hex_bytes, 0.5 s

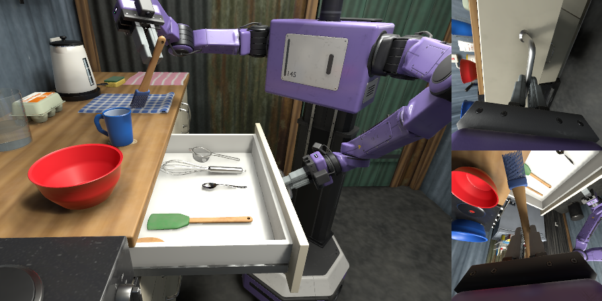R -162 100 626, 35 76 -55, 73 14 67, 16. L 189 459 662, -88 47 -4, 47 88 1, 11. Camera 495, 1 47 88, 100 -2 0

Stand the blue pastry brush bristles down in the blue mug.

B275E14D08E457EA84FFF800800800800800800FEA
